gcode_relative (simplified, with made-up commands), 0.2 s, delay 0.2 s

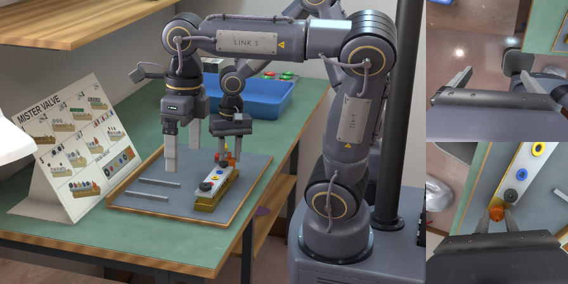R 418 -249 876, 0 0 -100, 83 56 1, 33. L 327 361 1135, 0 0 -100, 0 -100 0, 110. Base. Camera -96 1501 1630, 29 -89 -36, -95 -31 2

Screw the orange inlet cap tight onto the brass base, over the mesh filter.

T1 G91 G1 X0.4 Y0.3 Z-0.3 A0.3 B0.4 C-25.9 S27.8
